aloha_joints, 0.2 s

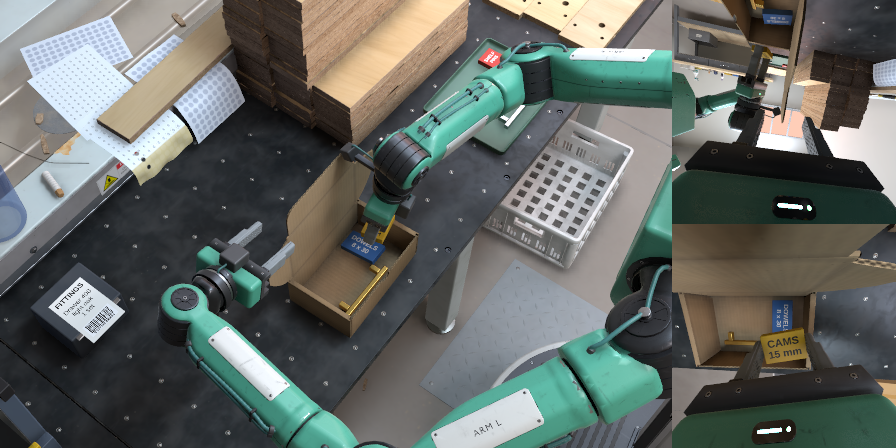R joints 63 4 -71 91 53 -101 72, 552 101 971, 17 3 -98, 7 -100 -1, 59. L joints 63 51 -59 70 145 -83 95, 648 289 1103, -11 -96 -26, 99 -11 0, 56. Torso joints 702. Base. Camera 168 876 2308, 28 -46 -84, -87 -50 -2
[1.098, 0.896, -1.038, 1.225, 2.538, -1.457, 1.652, 0.51, 1.106, 0.077, -1.247, 1.593, 0.931, -1.766, 1.265, 0.54, 0.702, 0.000, 0.000, 0.000]

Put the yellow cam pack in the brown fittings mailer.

[1.098, 0.896, -1.038, 1.226, 2.539, -1.457, 1.652, 0.51, 1.125, -0.056, -1.244, 1.416, 0.891, -1.746, 1.312, 0.52, 0.702, 0.000, 0.000, 0.000]
